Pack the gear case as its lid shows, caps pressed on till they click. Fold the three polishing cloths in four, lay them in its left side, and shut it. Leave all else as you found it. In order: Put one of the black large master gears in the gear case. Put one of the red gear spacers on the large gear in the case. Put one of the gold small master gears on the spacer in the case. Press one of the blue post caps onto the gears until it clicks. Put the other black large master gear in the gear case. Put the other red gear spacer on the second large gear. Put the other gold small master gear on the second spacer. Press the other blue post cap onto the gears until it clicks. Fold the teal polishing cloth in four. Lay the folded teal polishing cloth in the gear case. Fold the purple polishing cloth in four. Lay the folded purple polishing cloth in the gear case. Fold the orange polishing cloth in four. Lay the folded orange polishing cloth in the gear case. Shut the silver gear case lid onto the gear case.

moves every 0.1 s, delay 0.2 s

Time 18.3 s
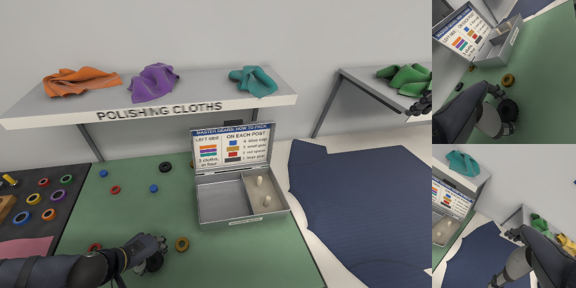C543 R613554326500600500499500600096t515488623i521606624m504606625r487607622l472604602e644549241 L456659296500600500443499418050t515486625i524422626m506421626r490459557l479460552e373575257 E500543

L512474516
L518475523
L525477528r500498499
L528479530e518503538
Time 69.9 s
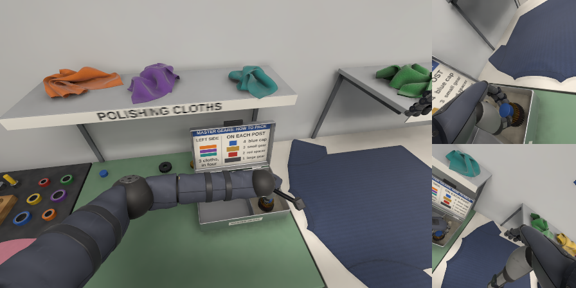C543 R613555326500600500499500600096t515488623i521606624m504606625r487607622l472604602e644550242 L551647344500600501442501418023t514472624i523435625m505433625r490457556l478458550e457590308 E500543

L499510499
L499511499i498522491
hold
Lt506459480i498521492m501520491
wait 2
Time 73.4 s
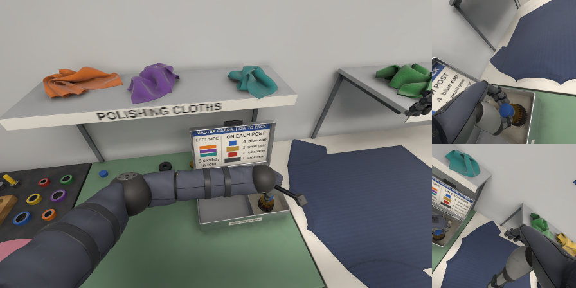C543 R613555326500600500499500600096t515488623i521606624m504606625r487607622l472604602e643550242 L550643343500600500442500418024t514473624i524435625m506433625r490457556l478458550e456588309 E500543

L500504500
L500504500
L500504500
L500504500
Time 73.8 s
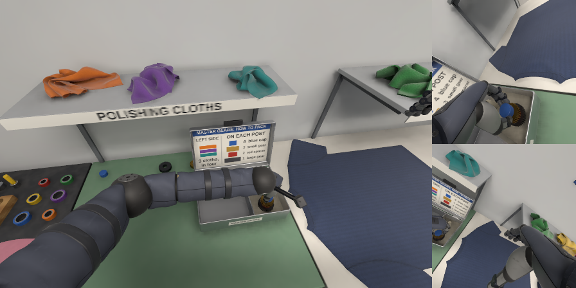C543 R613555326500600500499500600096t515488623i521606624m504606625r487607622l472604602e643550242 L551645343500600500442500418024t514473624i524435625m506433625r490457556l478458550e457589308 E500543

L499504499
L499503499
hold
hold
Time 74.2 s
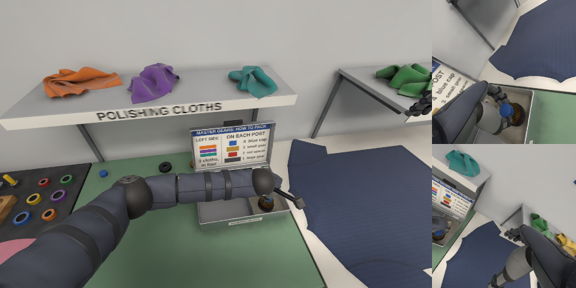C543 R613555326500600500499500600096t515488623i521606624m504606625r487607622l472604602e643550242 L551646343500600500442500418024t514473624i524435625m506433625r490457556l478458550e457590308 E500543

hold
Lt501490497i499505498m500505498
Lt500501500i500501500m500501500
Lt500502500i500499500m500499500
Lt500503500i500498500m500498500
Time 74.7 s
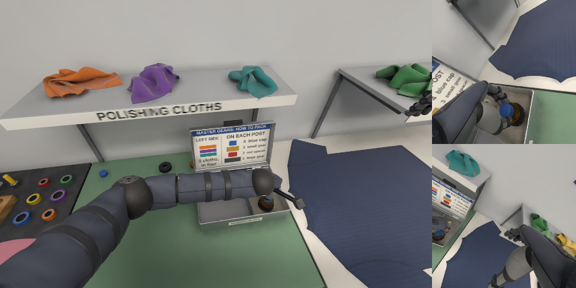C543 R613555326500600500499500600096t515488623i521606624m504606625r487607622l472604602e643550242 L551646343500600500442500418025t514473624i524434625m506432625r490457556l478458550e457590308 E500543

Lt500503500i500496500m500497500
Lt501508500i500492500m500492500r500501502l500501501
Lt501506500i499493500m500492500r500503503l501502505
Lm500497500r500502506l500501504
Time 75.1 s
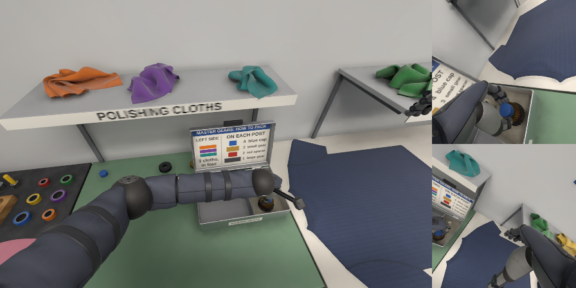C543 R613555326500600500499500600096t515488623i521606624m504606625r487607622l472604602e643550242 L550647343500600500442500418032t513477624i525431625m506429625r490457556l478458551e457590308 E500543

Lm500501500r500501504l501502504
Ll501501504
Lt501500500r500500502l501501504
Lr500500502
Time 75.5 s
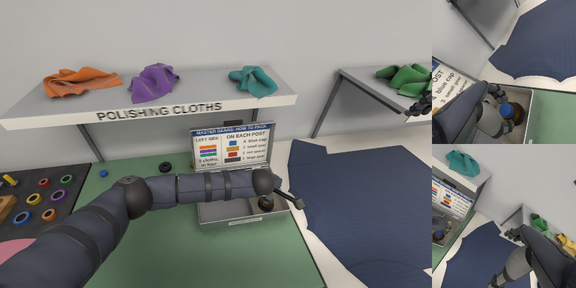C543 R613555326500600500499500600096t515488623i521606624m504606625r487607622l472604602e643550242 L550647343500600500442500418042t514482624i524425625m506424625r490460562l478461556e457590308 E500543

Lr500500502
Lr500500502l500500501
Lr500500502
L500498500r500500502
L500494500
L500490500
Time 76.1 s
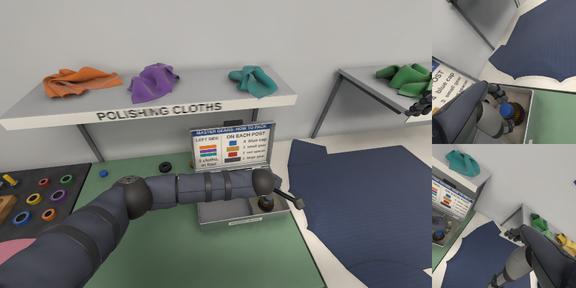C543 R613555326500600500499500600096t515488623i521606624m504606625r487607622l472604602e643550242 L550647343500600500442500418042t515482624i524425625m506425625r490460565l478461559e457590308 E500543

L500489501e499492504
L500491501
L500492501
L500494500
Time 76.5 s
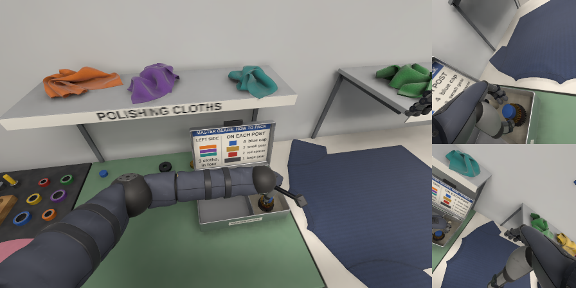C543 R613555326500600500499500600096t515488623i521606624m504606625r487607622l472604602e643550242 L551643343500600500442500418042t515482624i524425625m506425625r490460566l478461559e457588309 E500543

hold
hold
L499500500
hold
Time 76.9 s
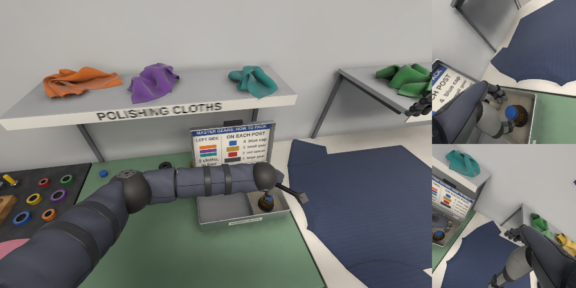C543 R613555326500600500499500600096t515488623i521606624m504606625r487607622l472604602e643550242 L551641344500600500442500418042t515482624i524425625m506425625r490460566l478461559e456587309 E500543

Lt500495500i500505500m500505500
hold
Li500505500m500505500
Lt500496500i500505500m500505500
Li500505500m500505500
Lt500496500i500505500m500505500
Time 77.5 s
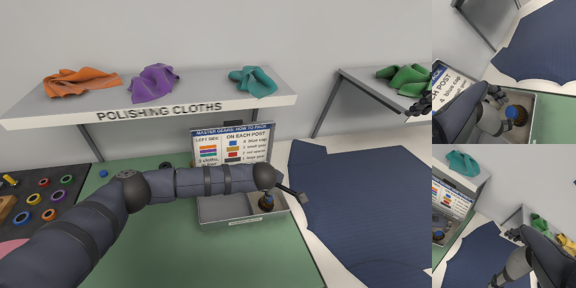C543 R613555326500600500499500600096t515488623i521606624m504606625r487607622l472604602e643550242 L551641344500600500442500418033t515477624i524429625m506429625r490460566l478461559e456587309 E500543

Lt500496500i500505500m500505500
Lt500496500i500505500m500505500
Lt500496500i500505500m500505500
Lt500496500i500505500m500505500
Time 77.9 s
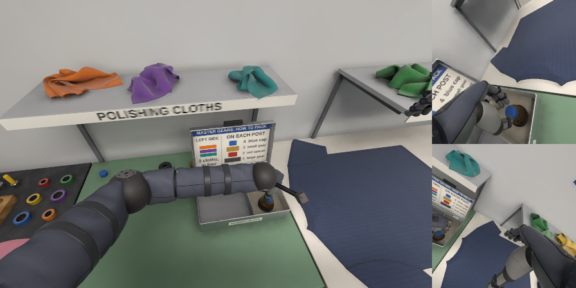C543 R613555326500600500499500600096t515488623i521606624m504606625r487607622l472604602e643550242 L551641344500600500442500418023t515473624i524436625m506436625r490460566l478461559e456587309 E500543

Lt500496500i500505500m500505500
Lt500496500i500505500m500505500
Lt500495500i500506500m500505500
Lt499495500i500506500m500505500
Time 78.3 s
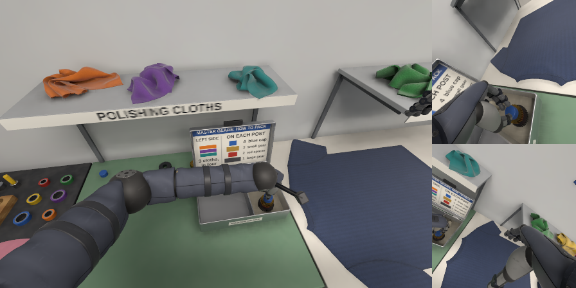C543 R613555326500600500499500600096t515488623i521606624m504606625r487607622l472604602e643550242 L551641344500600500442500418013t515469624i524441626m506441625r490460566l478461559e456587309 E500543

Lt499495500m500505500
Lt500495500m500503500
Lt500495500
Li500501500
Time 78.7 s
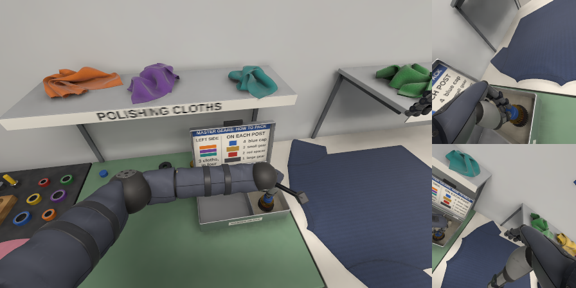C543 R613555326500600500499500600096t515488623i521606624m504606625r487607622l472604602e643550242 L551641344500600500442500418001t515464624i524448626m506447626r490460566l478461559e456587309 E500543

Lt501489496i498506498m500505497r500500499l500500499
Lt503478490i497512495m499511494r500500497l501499498
Lt503476489i497512494m499512493l501499497
Lt502480491i497510495m499510494r500500497
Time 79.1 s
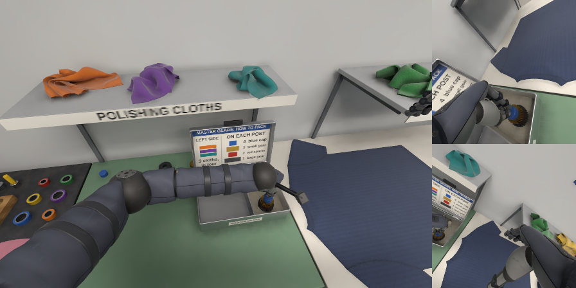C543 R613555326500600500499500600096t515488623i521606624m504606625r487607622l472604602e643550242 L551641344500600500442500418000t515459624i524450626m506450625r490460566l478461559e456587309 E500543

Lt501490496i497505498m501504498r500500497l501500498
L500502500t500502500i499501500m501498501r500500497l500500498
L500504500t499503500i500501499m500497501r500500497l500500498
L500505500i500502499l500500498
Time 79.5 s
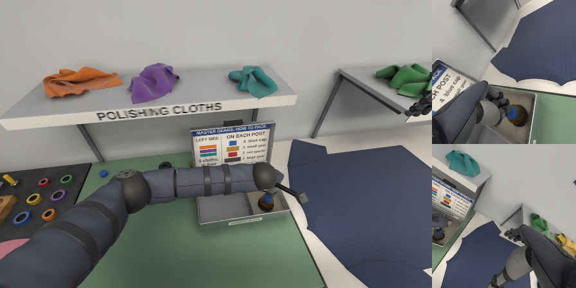C543 R613555326500600500499500600096t515488623i521606624m504606625r487607622l472604602e643550242 L551641344500600500442500418000t516453622i525450625m505454623r490460563l479460557e456587309 E500543

L500504500r500499499l500499499
L500504499m500499501r500498500
L500505499
L500505500l500500501
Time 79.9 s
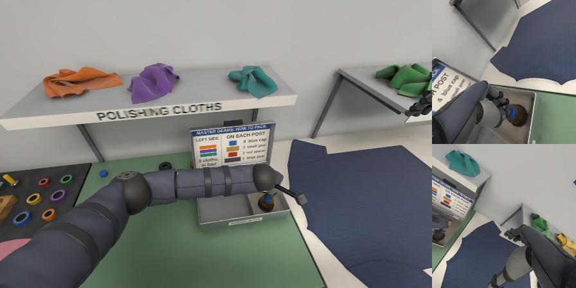C543 R613555326500600500499500600096t515488623i521606624m504606625r487607622l472604602e643550242 L551642344500600500442500418000t516456623i525449626m506452624r490460559l479460554e457588309 E500543

L499506500t499501500r500500501
L499508500
L498509500m500498501
L498511500
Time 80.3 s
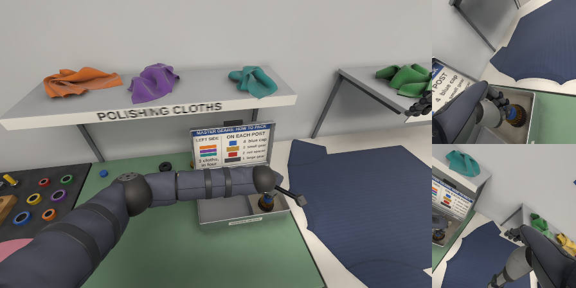C543 R613555326500600500499500600096t515488623i521606624m504606625r487607622l472604602e643550242 L551644344500600501442501418000t516457623i525449625m505452624r490458560l478459554e457589309 E500543

L498513499
L498514499
L497516499t501487495i498506498m499504498
L497517499t504472485i496513494m498511493
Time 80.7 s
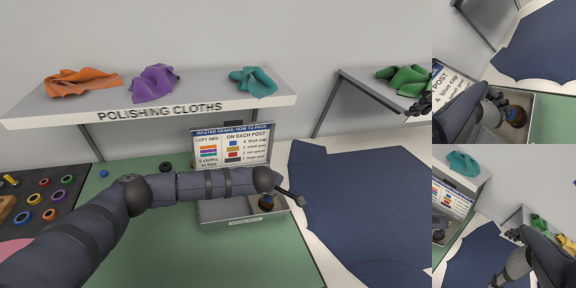C543 R613555327500600500499500600096t515488623i521606624m504606625r487607622l472604602e644550243 L551644345501600501442502419000t516458623i524451625m505452624r490459560l478459555e457589309 E500543

Lt506463477i494518490m498516489r500499498l500500498
Li493516491m498515489r500500497l500499498
Lr500499497
Lt505467479r499499498l500499498
